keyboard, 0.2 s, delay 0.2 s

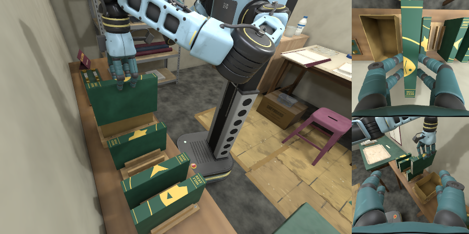R -24 134 679, -7 43 -90, -100 -1 7, 112, tips 19 -66 131, 19 66 131, -19 66 131, -19 -66 131. L -134 247 411, -3 100 -3, 50 -1 -86, 21, tips 19 19 130, 19 -18 131, -19 -19 131, -19 19 131. Base. Camera 556, 4 68 74, 100 -6 0

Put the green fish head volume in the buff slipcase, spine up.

L> a8 f1 w17 x15
